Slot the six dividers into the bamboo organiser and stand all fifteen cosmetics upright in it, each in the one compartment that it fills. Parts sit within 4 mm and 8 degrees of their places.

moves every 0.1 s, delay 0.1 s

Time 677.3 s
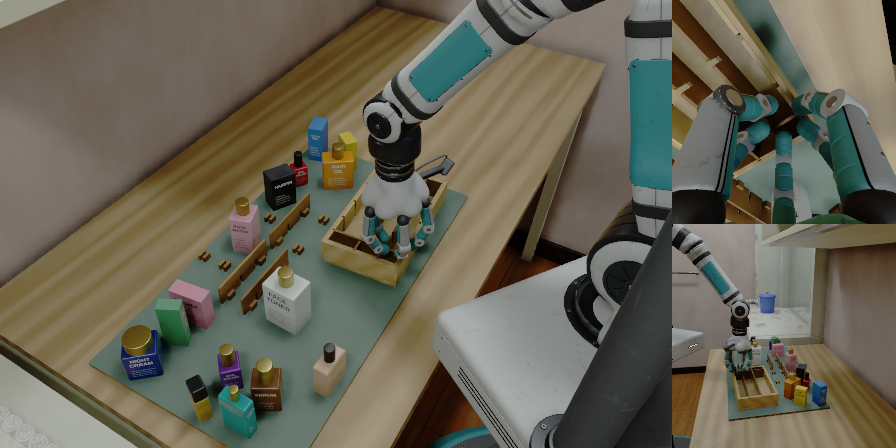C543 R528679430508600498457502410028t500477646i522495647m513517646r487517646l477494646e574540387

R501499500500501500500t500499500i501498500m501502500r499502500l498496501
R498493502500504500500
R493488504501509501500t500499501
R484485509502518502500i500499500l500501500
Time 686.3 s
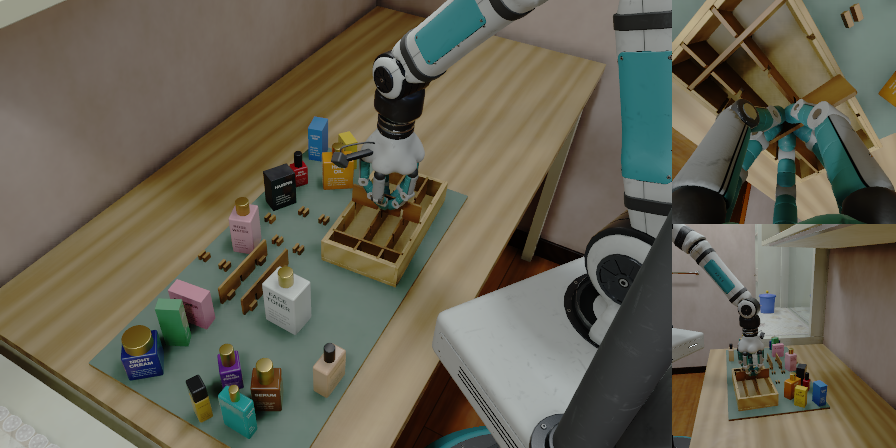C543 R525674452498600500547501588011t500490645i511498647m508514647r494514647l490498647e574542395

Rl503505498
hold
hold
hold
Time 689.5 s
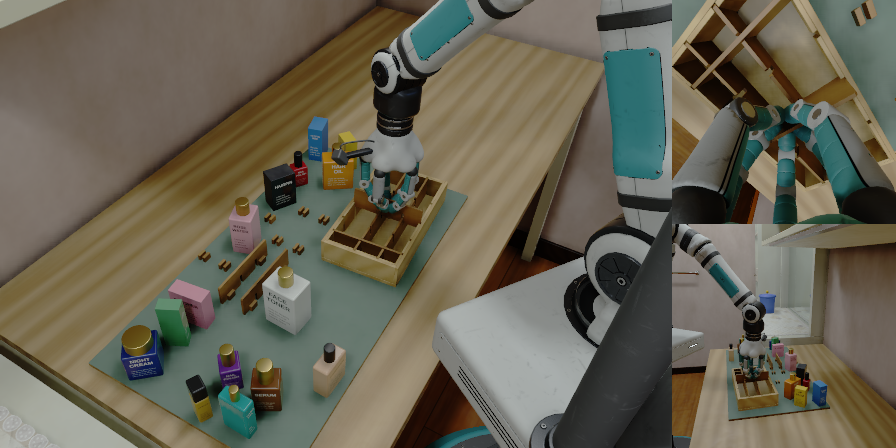C543 R526676452499599490549509587012t500490645i510497647m508514647r494514647l490498647e571544400

hold
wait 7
Ri496503498
hold
R501499499500500499500
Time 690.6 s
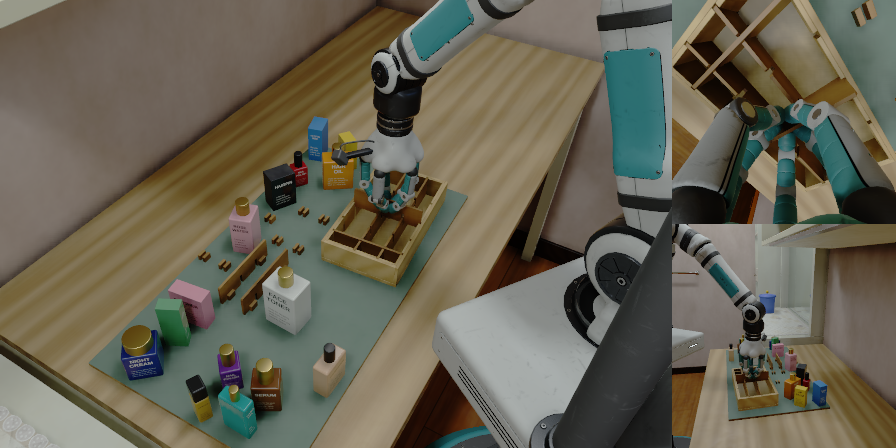C543 R526676452499599490549509587012t500490645i511497647m508514647r494514647l490498647e571544399

R500500498502501497500
R499500498504501496500
R500501498
R501502499501500499500
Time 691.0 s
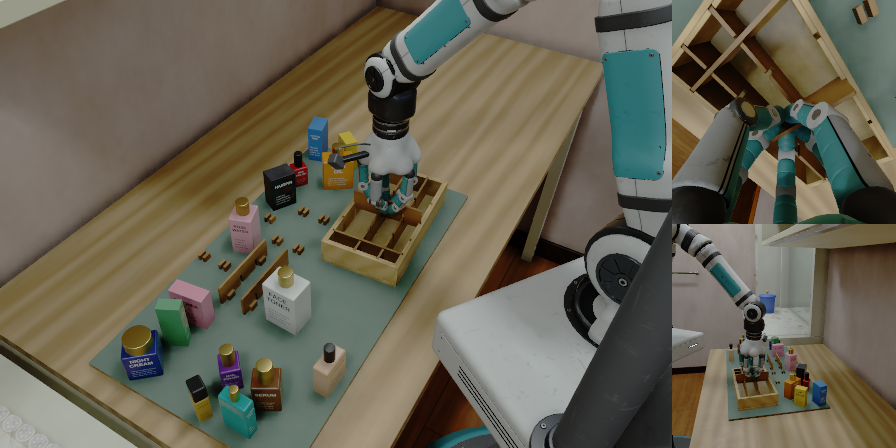C543 R525677452503600493550504587012t500490645i510497647m508514647r494514647l490498647e571544399

R502504499
R501506499t500501499m498495497
Rt500497500i501502499m500497498r499496498l499502499
Rt500490501i508500500m502501499r496500499l491499500
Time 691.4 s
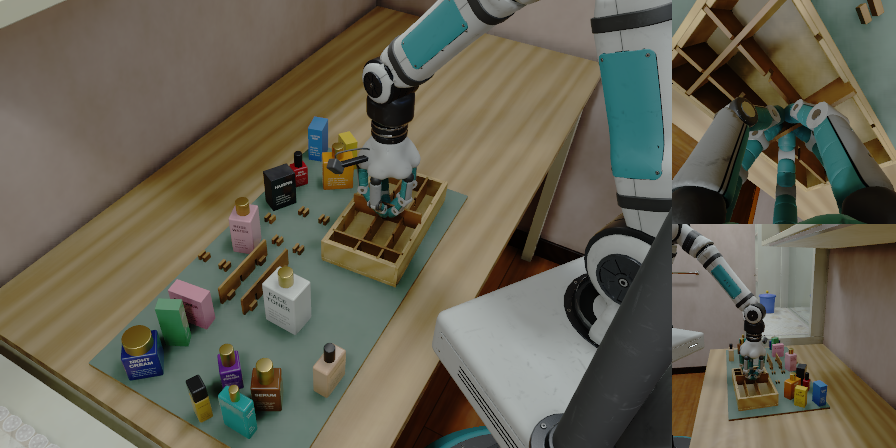C543 R525679451504600493550504587012t500489645i510497647m508514647r494514647l490498647e570544400

Rt500486501i513498500m504503500r494502500l487498500
Rt500489501m504503500r494502500l487497500
R501499500i510497501m504502500r495502500l491497500
Rt500500501i506497501m504502501r497501500l497498500
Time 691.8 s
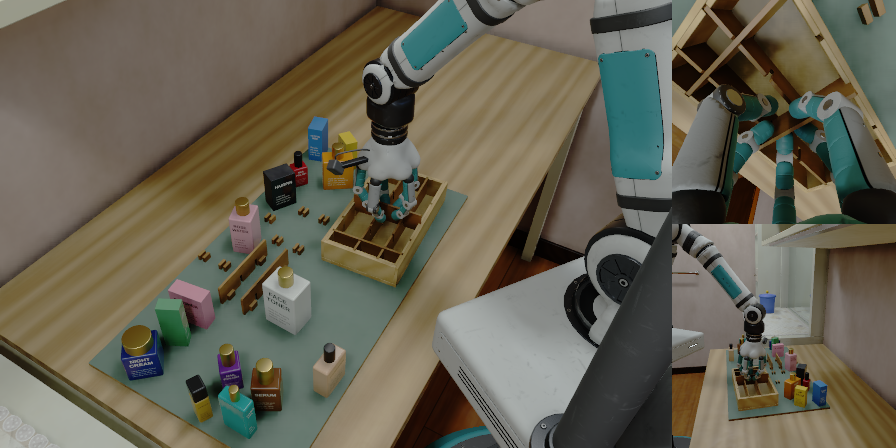C543 R525679451504600493550504587026t500476646i521496646m510516646r489517647l479496647e569544400

Ri501498500l500499500
Ri498500500r500499500l502499500
Rt500501500m504502502r501500500
Rt500501500
R501498499t500499500i501499500m505505502r499502500l499499500
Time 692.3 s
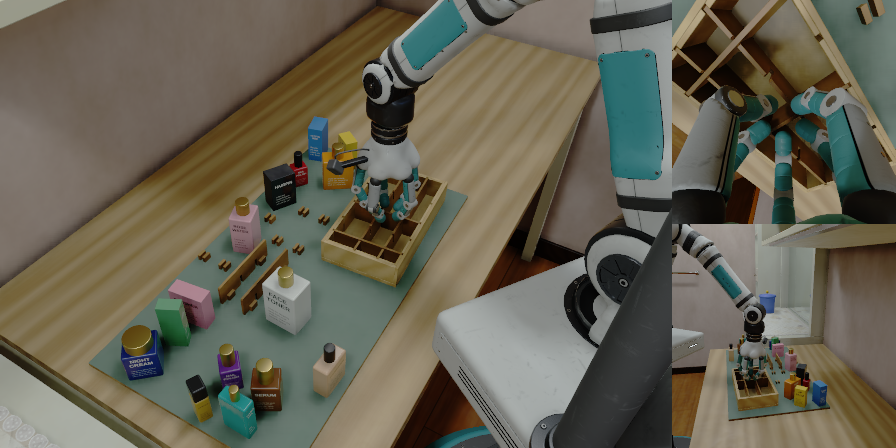C543 R525679451504600493550504587027t500477646i522494647m512516646r487517646l478494647e569545400

R498493498500496501500i501499500
R492488495500491501500m504505501
R483486490500483501500m499500500l500499500
R475486485500474502500m498499499l500499500
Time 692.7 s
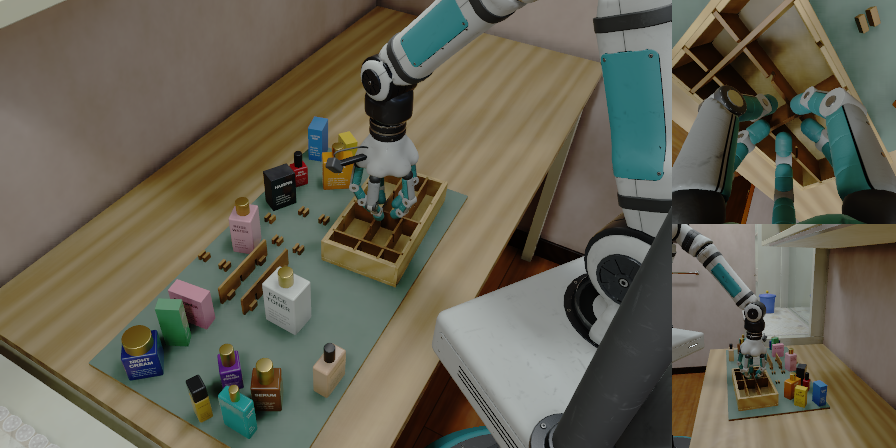C543 R524676451503600494544504589033t500476646i522493647m516521648r486519646l478494647e570544398

R469489482501468503500m497498499
R467492481501466503500
R467495480500465502500
R467497480500465502500
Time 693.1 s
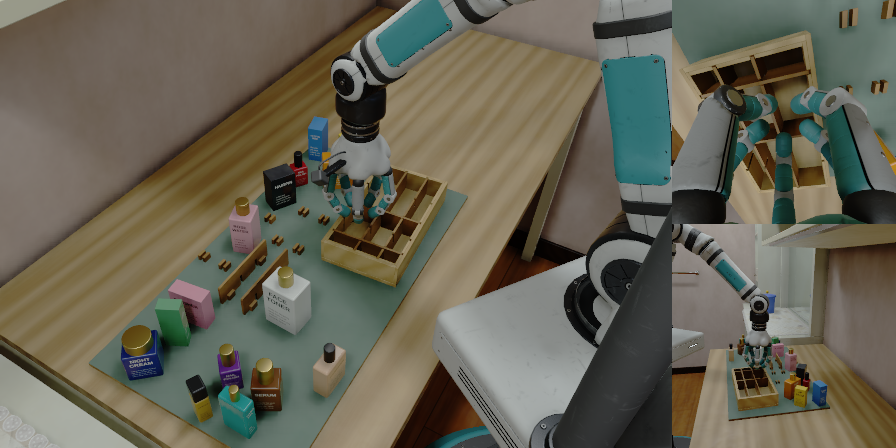C543 R511672444502600496502504600032t500476646i523493647m514520647r486519646l478493647e567543394

R466499481500465503500
R466501481501465503500
R467503480501465502500
R467505480501465502500
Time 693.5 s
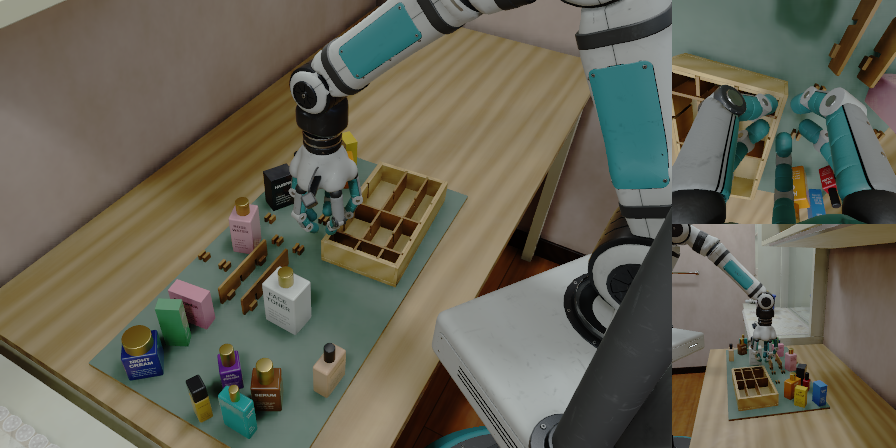C543 R498672437501600497458503591031t500476646i523493647m514519647r486519647l478493647e561545392

R470509482501468501500
R475511485501474501500
R484512490500483501500
R493511495500491501500
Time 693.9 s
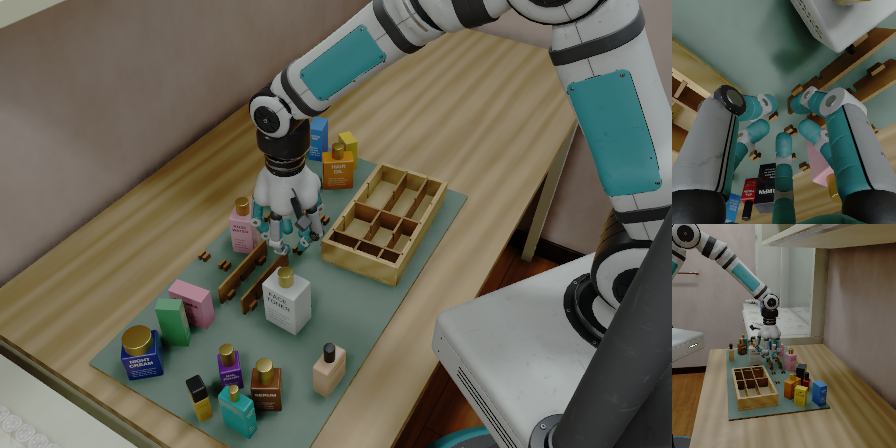C543 R484675429501600500420501560031t500476646i523493647m514519647r486519647l478493647e553549392

R498506498500496501500
hold
hold
R501499500
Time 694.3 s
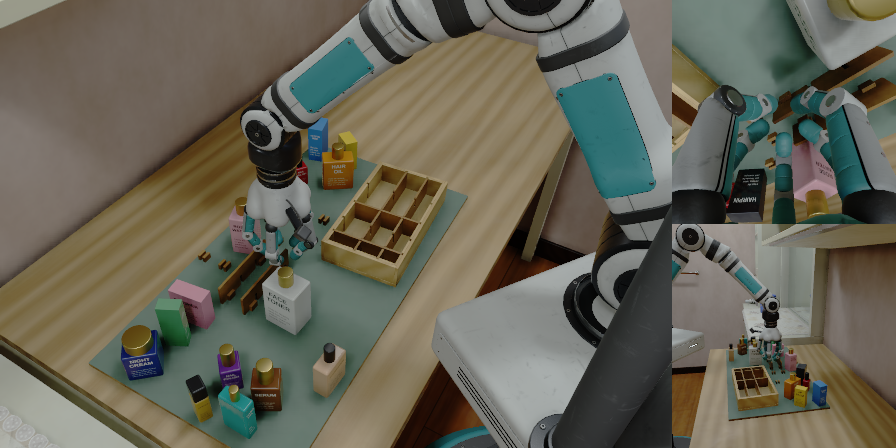C543 R480679427500600500413500549031t500476646i523493647m514519647r486519647l478493647e550550392

R501505500
R502512500t500501500i498500500m499498500r501499500l502501500
R502514500t500505500i495501500m497496500r503496500l505502500
R502511500m497496500
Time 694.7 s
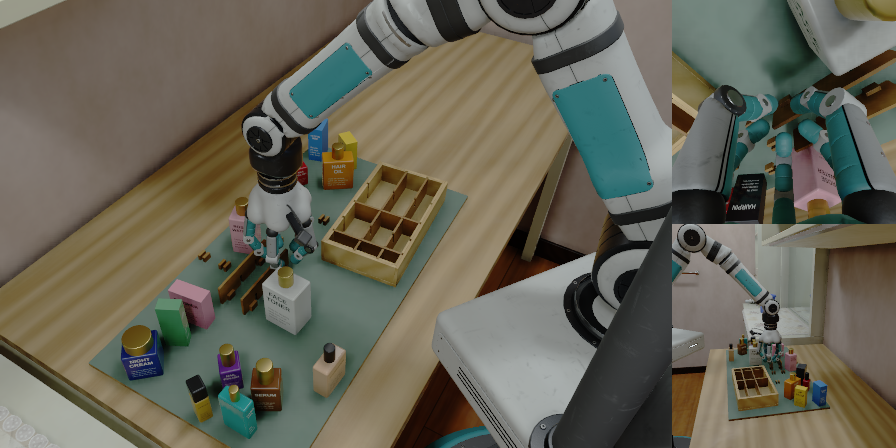C543 R480682427500600500413500549030t500477646i522493647m513519647r486519647l478493647e549551393

R501506500t500505500i495502500m497496500r503496500l505501500
Rt500505500i495502500m497495500r503496500l505501500
Rt500505500i495502500m497495500r503496500l505501500
Rt500505500i494502500m497495500r503496500l505502500
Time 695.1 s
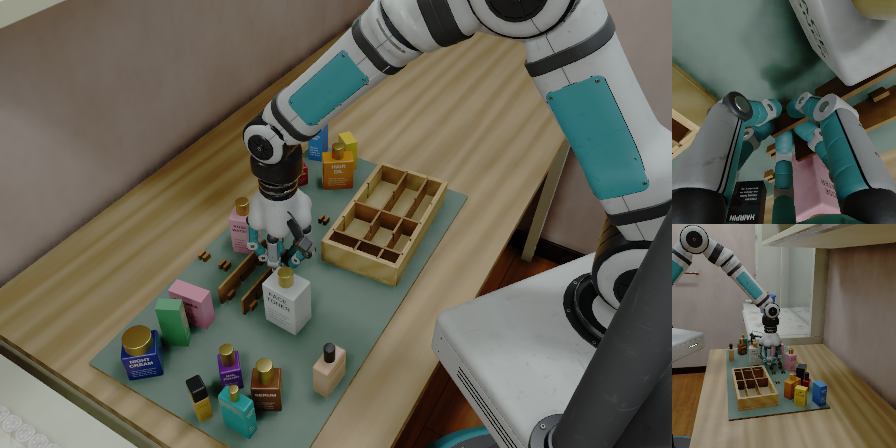C543 R480685427500600500413500549020t500482647i517495647m511515647r489515647l483494647e547553394

Rt500505500i494502499m499499499r503495499l506502499
Rt500505500i494502499r500499499l506503499
Rt500505500i493503499r500500499l506503499
Rt500505500l506503499
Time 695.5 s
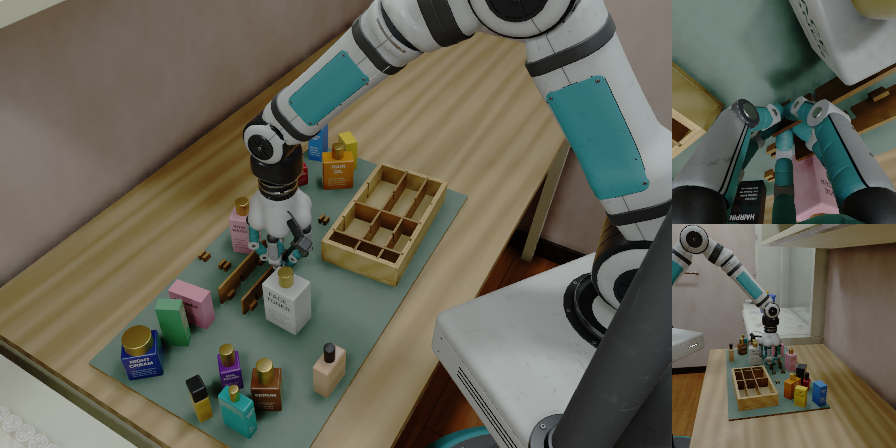C543 R480685427500600500413500549013t500488647i512496648m509513647r491513647l488495648e547553394

Rt500506499i492503501l508503501
Rt500503499i491503500m499497499r501497499l508503501
Rt500505497i492502494m497494497r503494497l507502495
R501496500
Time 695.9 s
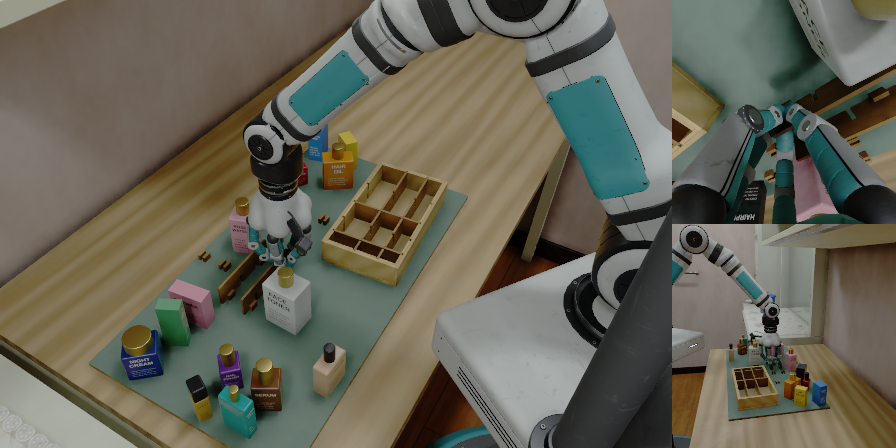C543 R480685427500600500413500549013t500490648i510497652m509514647r491514647l490497652e547553394

R501489500l506502492
R501482501t500504497
R500476505500497500500l506502496
R499473513500492500500i494502496
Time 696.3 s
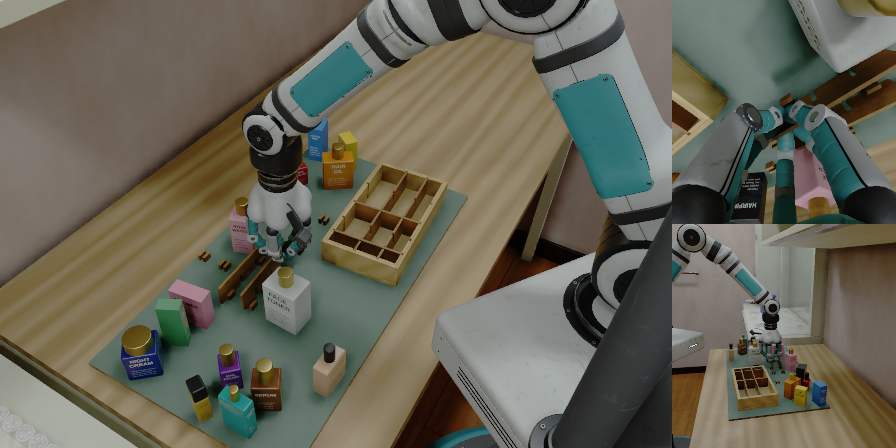C543 R480680427500600500413500549011t500491647i510497648m508514647r492514647l490497647e549551393

R497472526500484500500
R497473536500477500500t500503498
R499477541501471500500l505502496
R504480540501468500500
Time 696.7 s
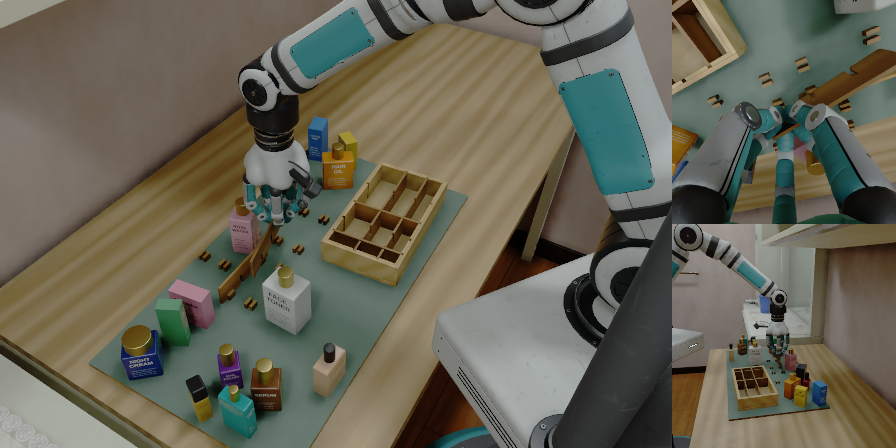C543 R479670437500600500404500529011t500491646i510498647m508514647r492514647l490497648e552550395

R509483534501466500500i494503497l505502497
R515486527501465500500i495503497
R520489519501465499500
R526492512501465499500
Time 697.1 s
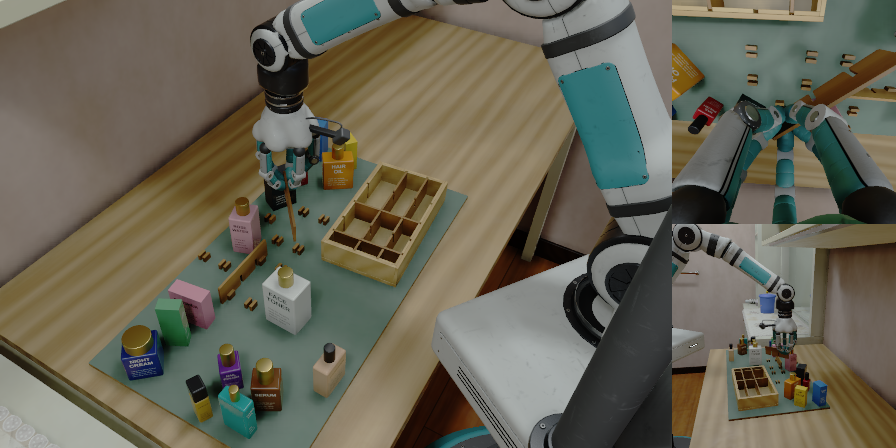C543 R483662453500600501403500474011t500491646i510498648m508514647r492514647l490497647e555550399

R531495505501465499500
R537498498501466499500l505503497
R541502490501466499500
R541508486500469499500t500502498
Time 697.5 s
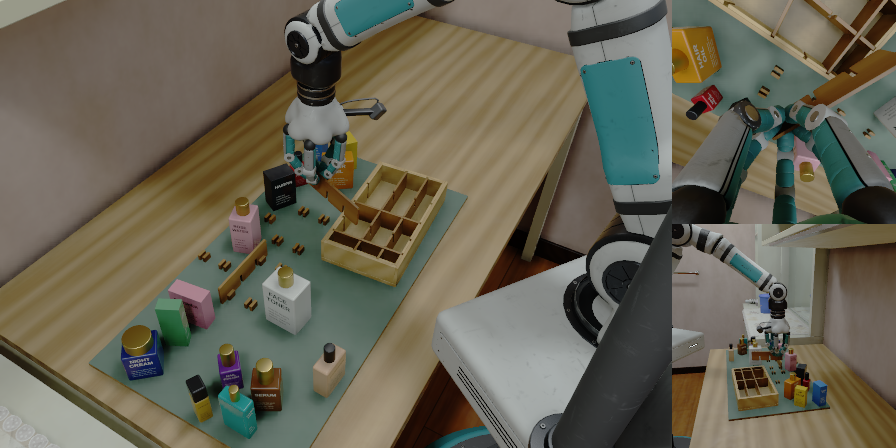C543 R497661455500600502428502430011t500491646i510498648m508514647r492514647l490497647e562546397

R536514485500476499500i496503497l504503497
R526517488500484499500
R514516493500492500500
R505511498500497500500
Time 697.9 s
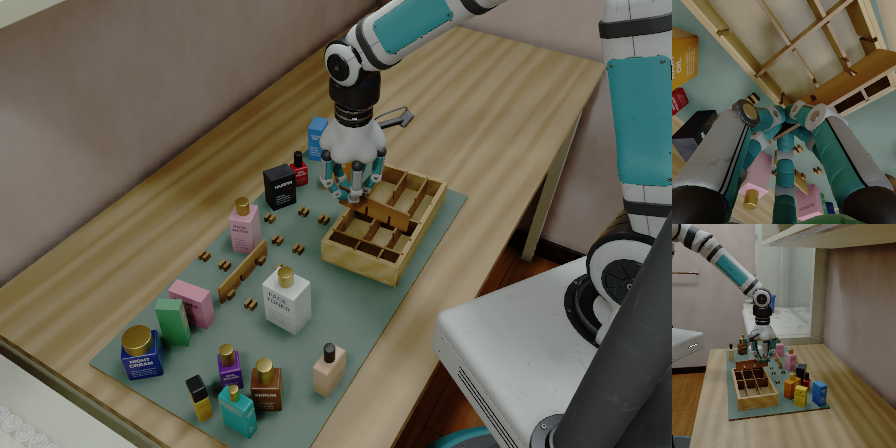C543 R510667449500600502454502411012t500490645i510498647m508514647r492514647l490497647e569543393

R502505499
R501501499
hold
hold
hold
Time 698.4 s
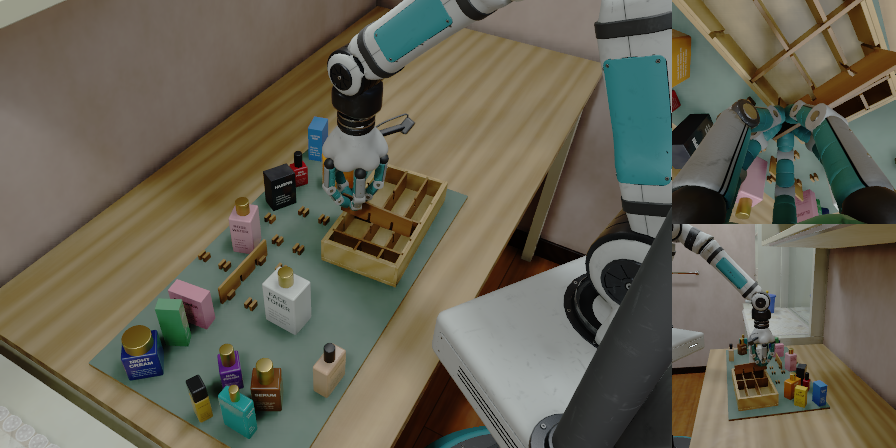C543 R510670449500600502455502411012t500490645i510498647m508514647r492514647l490497647e568543394

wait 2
Ri496504498
Rt500502499i497504498
Ri497504498
Ri497504497
hold
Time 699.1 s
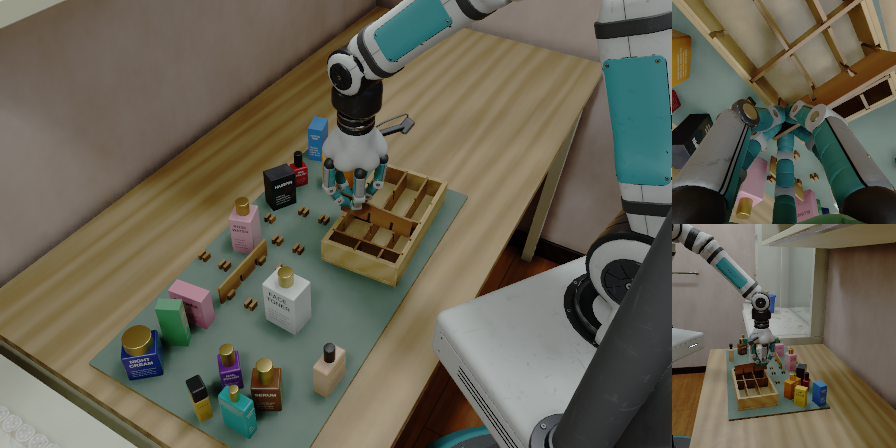C543 R510670449501600502455502411012t500490645i510498648m508514647r492514647l490497647e568543394

hold
Rl503503498
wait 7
Rl503504498
R501500500499500498500
R501504500495499493500
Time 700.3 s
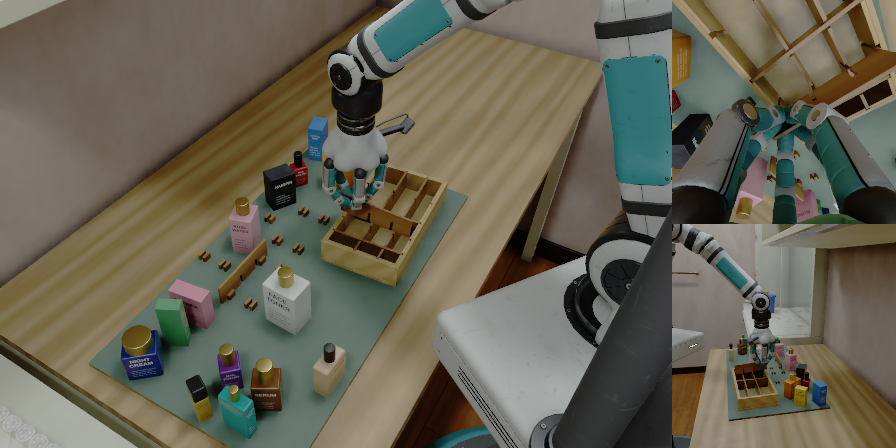C543 R510670449501600502455502411012t500490645i510498647m508514647r492514647l490497647e568543394

R501507500493499490500
R501507501495499494500
R501506500498500498500
R502504499
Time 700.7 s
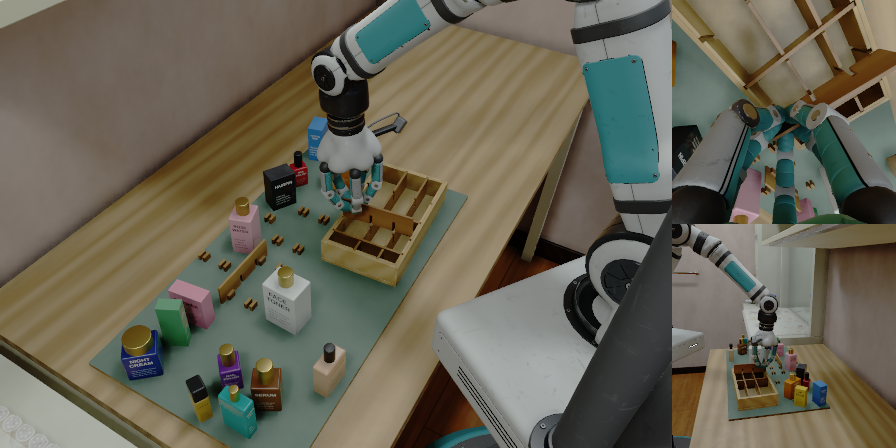C543 R510672449510599495456501410012t500490645i510498647m508514647r492514647l490498647e563546399

R501504499500500499500t500501499
R499503501
R498502501
R500500500501500502500t500502499
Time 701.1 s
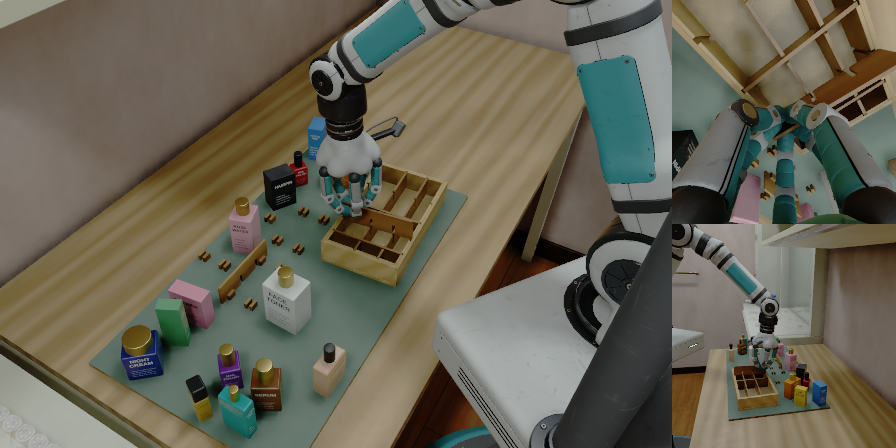C543 R510674449512599494456500410012t500490645i510498647m508514647r492514647l490498647e561548400

R502500499502500504500
R503500499502500504500
R503501499501500503500
R502500499501500502500
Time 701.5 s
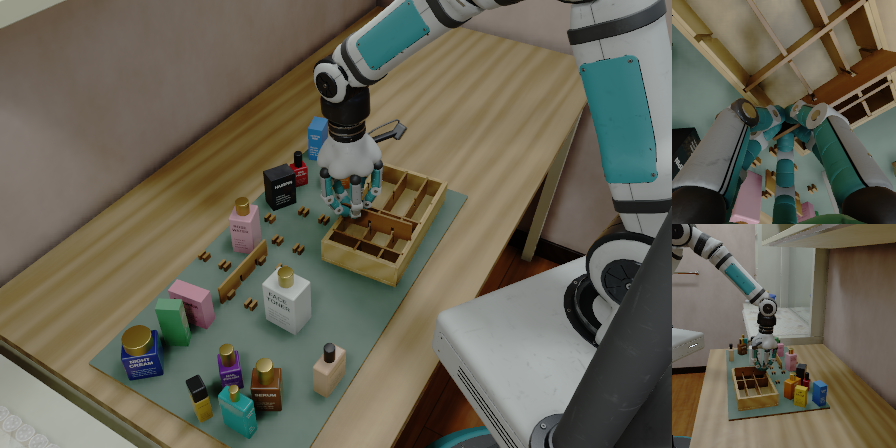C543 R510675449508600496456500410012t500490645i510498647m508514647r492514647l490498647e562547399

hold
hold
R501499500
hold
hold
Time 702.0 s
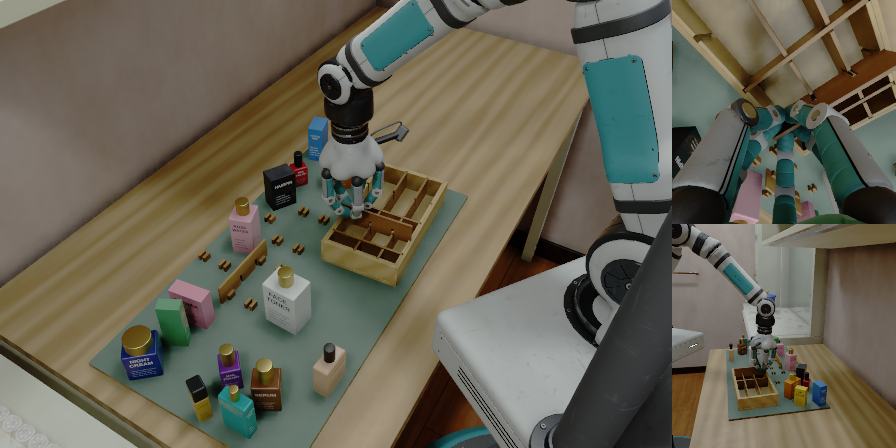C543 R510675449506600497456500410012t500490645i510498647m508514647r492514647l490498647e563546399

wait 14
Ri497505498
hold
hold
R501500499
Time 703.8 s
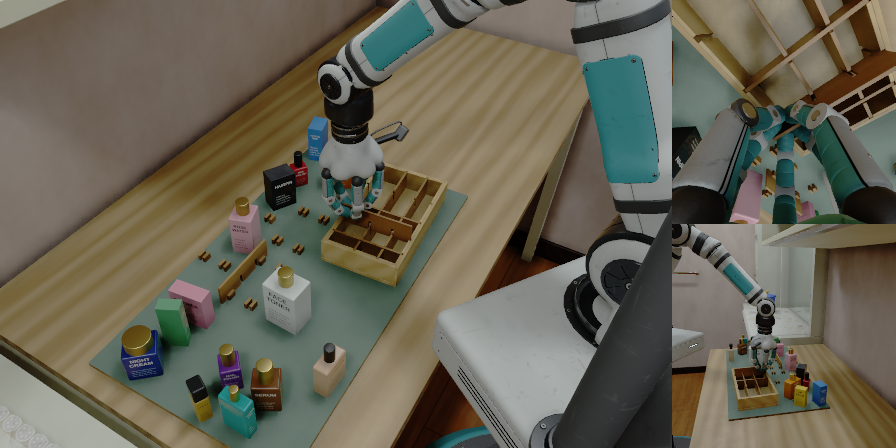C543 R510676449506600497456500410012t500490645i510498647m508514647r492514647l490498647e563546399

R501501499500500501500
R502503499
R502504500
R501506500
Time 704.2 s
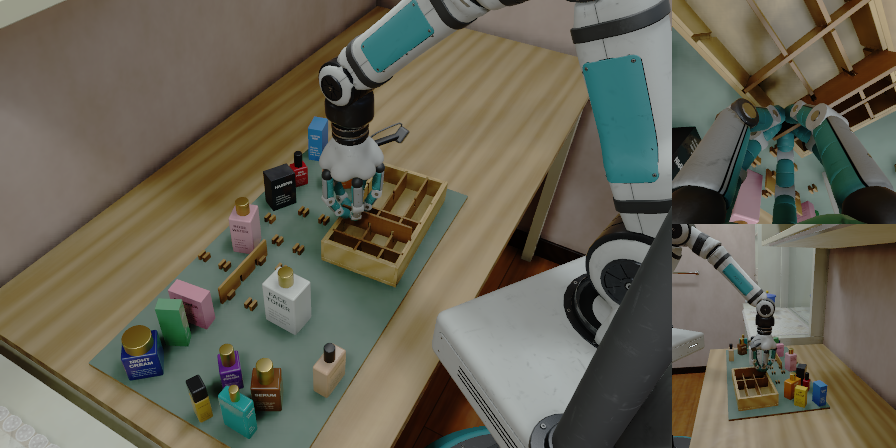C543 R510676449506600497456500410012t500490645i510498647m508514647r492514647l490498647e563546399

R501506500
Rt500499499i500503498m499496498r501496498l500503498
R501500499t500492500i507501499m502500499r498500499l493501499
R501499499t500487501i513499500m504503500r496503500l488499500
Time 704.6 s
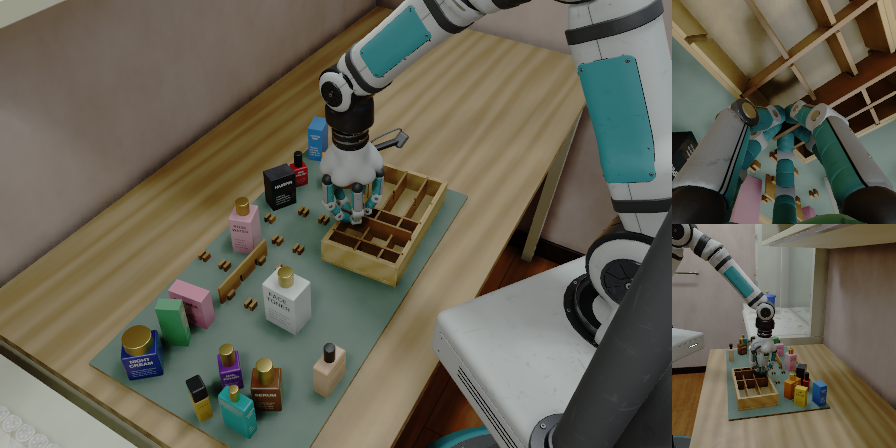C543 R510679449506600497456500410012t500490645i510498647m508514647r492514647l490497647e562547400

Rt500488501i514499501m504503500r496503500l487498501
Rt500493501i511498501m504502500r496503500l490498501
Rt500498500i505497500l492497501
Ri500498500r499501500l495496501
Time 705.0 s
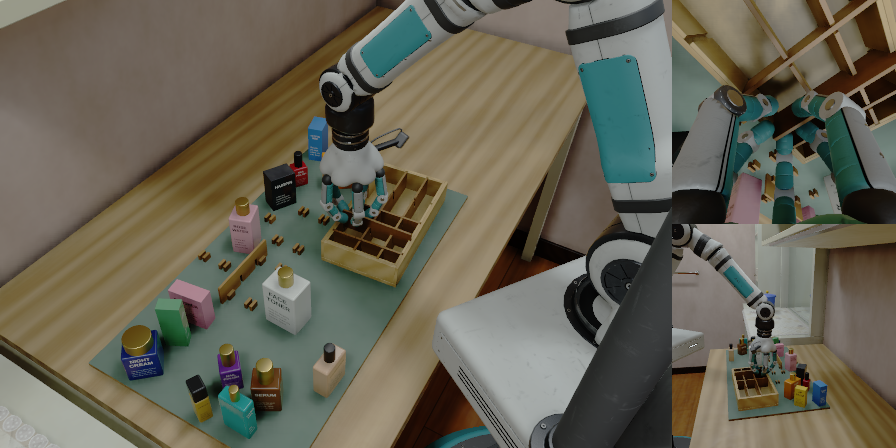C543 R510679449506600497456500410026t500477646i523497647m512517646r488517646l480496646e562547400

Rt500501500i498499500l497496501
hold
Ri498500499r500499500l499497501
R501500500500501500500t500499500i501499499m501502500r499501500l498496501
R499495498500503500500i501499500l498496502
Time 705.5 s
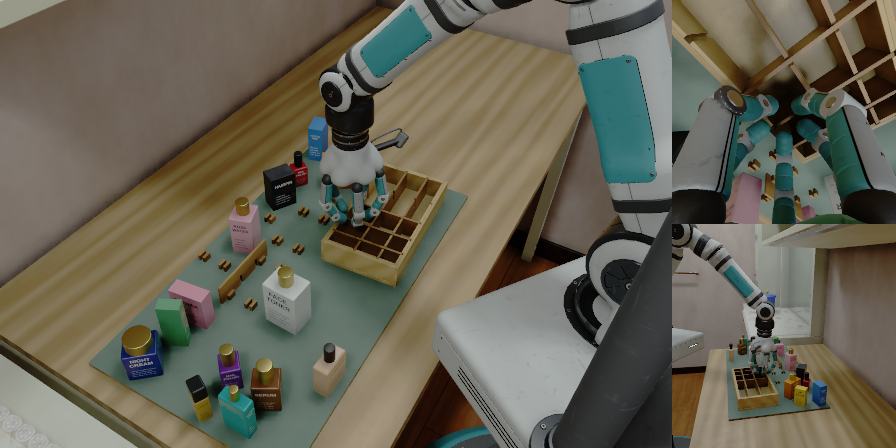C543 R510679449506600497456500410028t500478646i522495647m513517646r487517646l478493646e562547400

R495489495501507500500
R485485489501516500500i500499500l500499500
R475485483501525500500t500500501i499499500l501502499
R468488479502531501500l502503499
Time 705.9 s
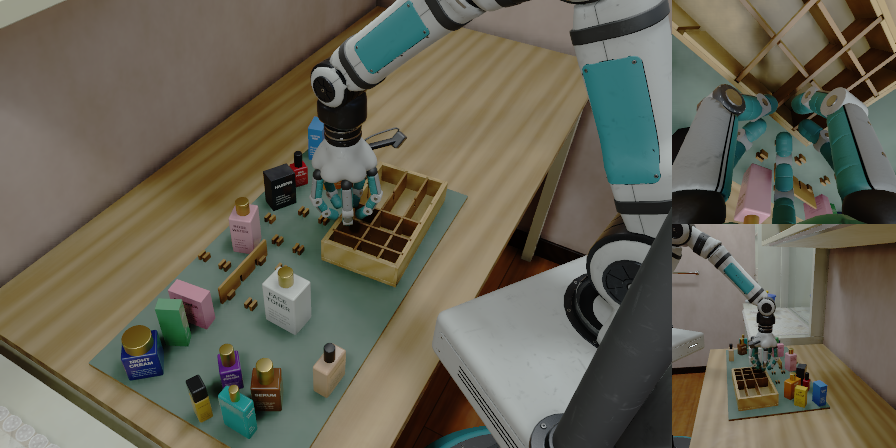C543 R506674446505600497441501419031t500476646i523494647m514519646r487519646l476490647e562546398

R466492476502534501500
R465494476502536501500
R464496476502537501500
R464499476501537501500
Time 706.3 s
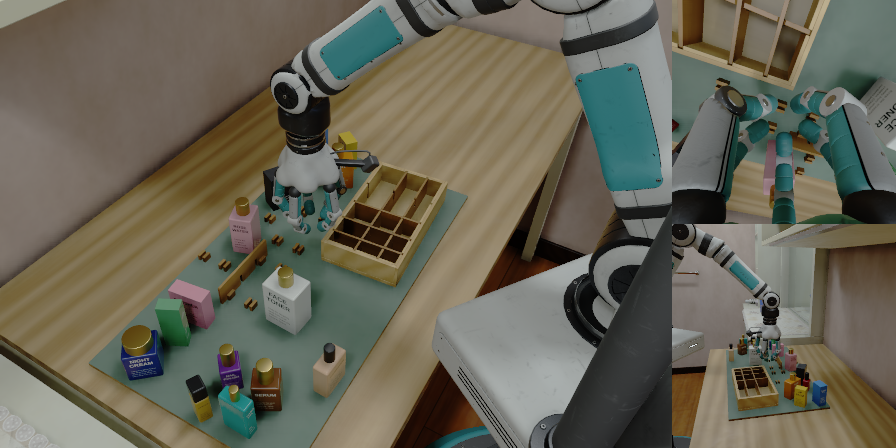C543 R492672437504600499412503452031t500476647i522493647m514519646r487519646l478493647e558547394

R464500476501537501500
R465502476501536502500
R465504475501536502500
R467508477501534502500
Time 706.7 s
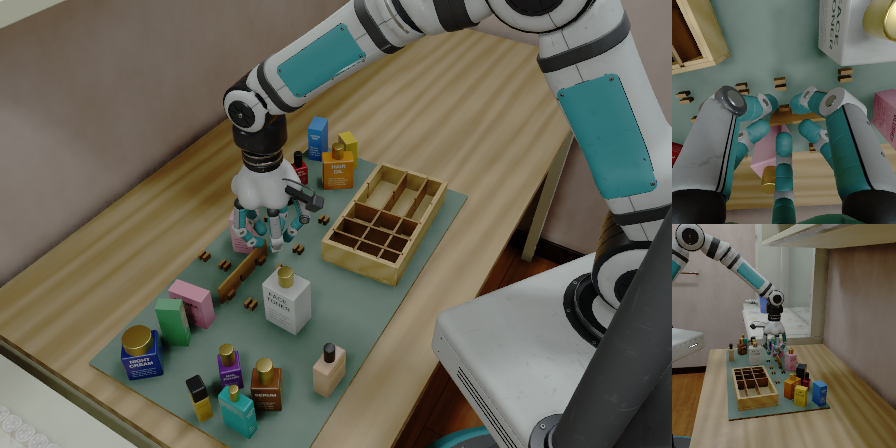C543 R476672427502600499400502504031t500476647i522493647m514519646r487519646l478493647e550550391

R471511480500530502500
R480512486500522501500
R489511492500513501500
R496507496
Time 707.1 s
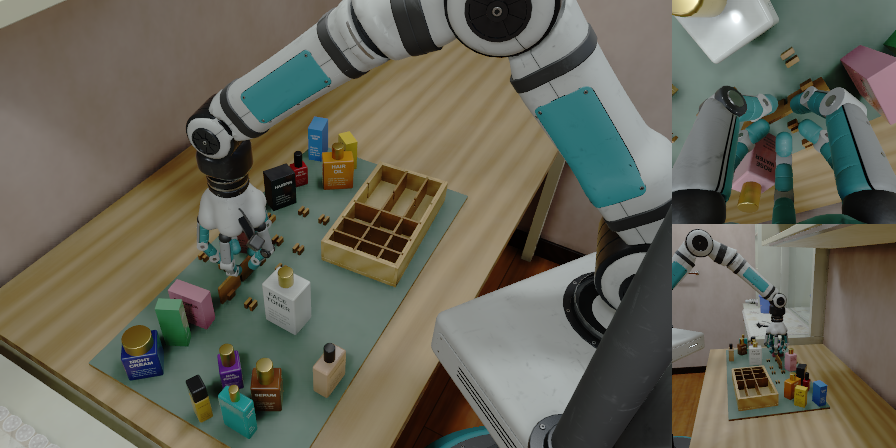C543 R464677419501600500411501545031t500476647i522493647m514519646r487519646l478493647e542555390

R500502498500501501500
hold
hold
R502506500
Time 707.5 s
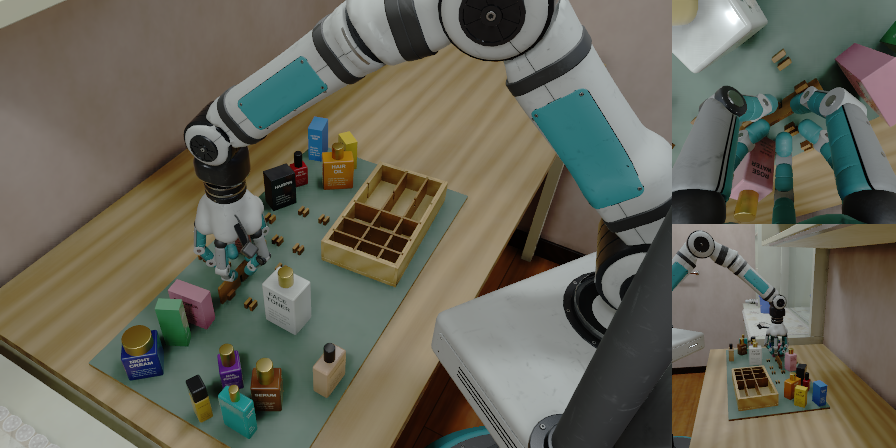C543 R462679418500600500413500550031t500476647i522493647m514519646r487519646l478493647e541556390

R502513501t500502500i498500500m499499500r501499500l501501500
R502515500t500506500i495501500m497496500r503496500l505502500
R501511500
R501506499t500506500i495502500m497496500r503496500l505501500
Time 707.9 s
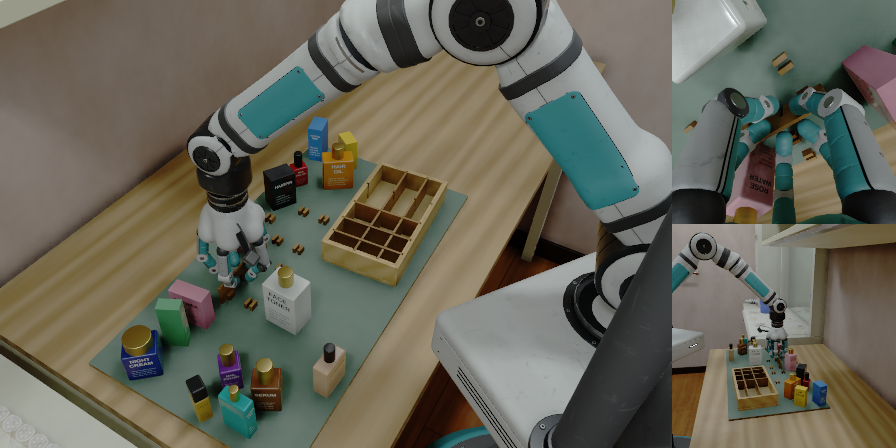C543 R463684418500600500413500549026t500480647i520493647m513517647r488517647l480494647e539558391

Rt500506500i495502500m497496500r503496500l505501500
Rt500506500i495502500m497496500r503496500l505501500
Rt500506500i495502500m497496500r503496500l505502500
Rt500506500i494502500m497495500r500499500l505502500
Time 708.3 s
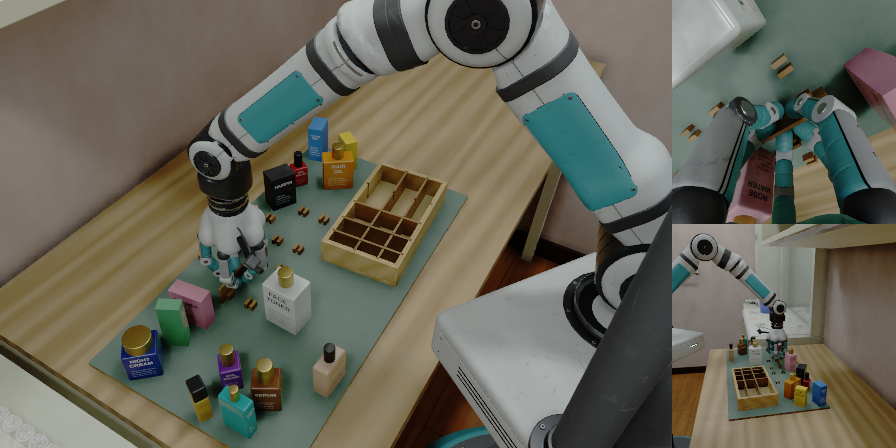C543 R462685418500600500413500549014t500487647i515495647m510513647r491513647l485495647e538559391

Rt500506499i494502499m500500499l506502499
Rt500506499i493503499l506503499
Rt500506499i492503500m501500499r500500499l507503499
Ri491503501l508503501
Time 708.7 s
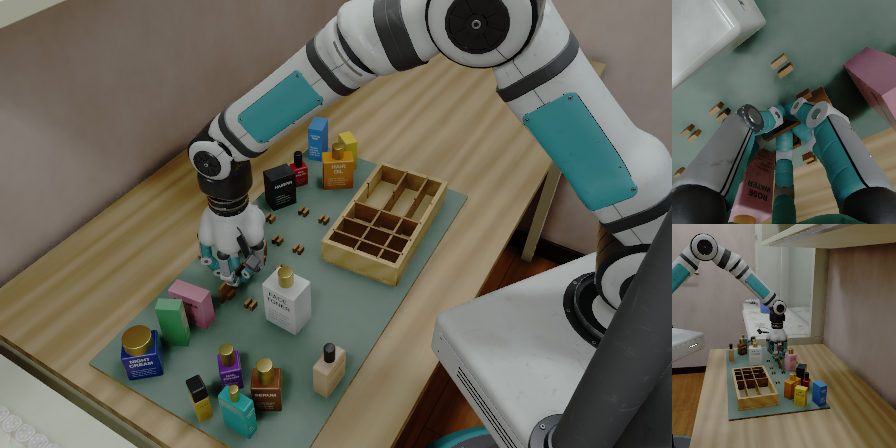C543 R462685418500600500413500549012t500491648i512496648m509514647r491514647l488496648e538559391

Rt500503498m500498499r501497498l509502500
Rt500506496i491502493m497494497r504493497l508502494
R501497500
R501490500i492502492
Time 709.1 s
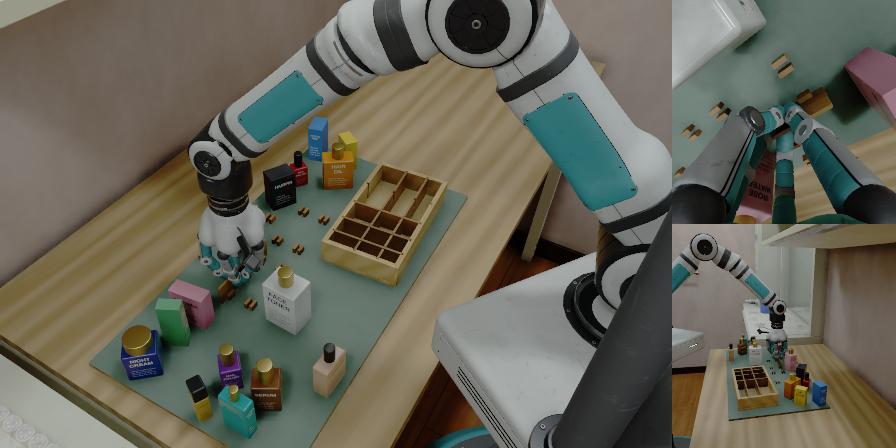C543 R463685418500600500413500549011t500492648i510498651m509514647r491514647l490497650e538559391

R502481501500501500500
R507474504500504500500i492502495l507502496
R515470509500509500500t500504497i493502495l506502496
R526471518500517500500
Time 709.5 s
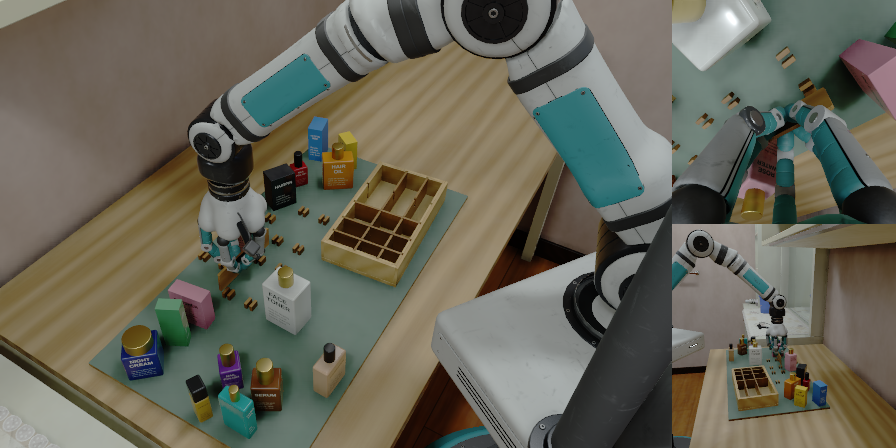C543 R463678419500600500414500551010t500493647i511498649m508514647r492513647l489497648e541556390

R536474526500523500500
R541478530500527500500i493503496
R543481531500528500500
R544485532499529500500
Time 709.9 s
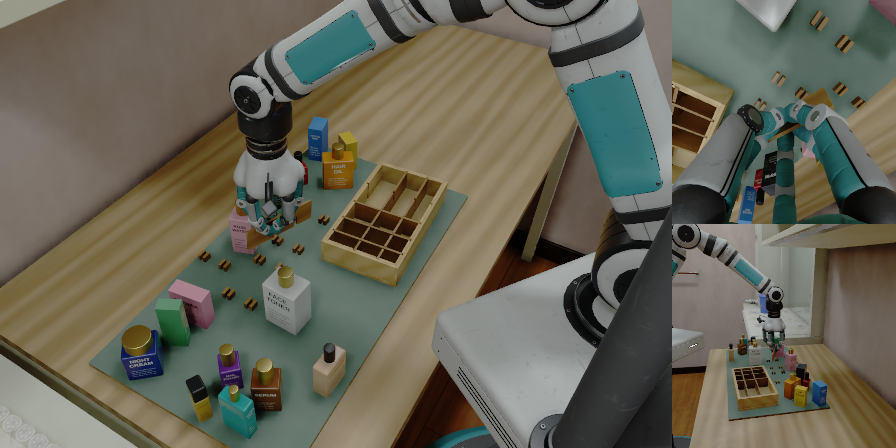C543 R479667431499600500438500579010t500493646i511498648m508514647r493513647l489497648e553548391

R545487533499530500500t500503498i494503496l505503496
R546490533500530500500l505503497
R546492533500530500500
R546495533500530500500
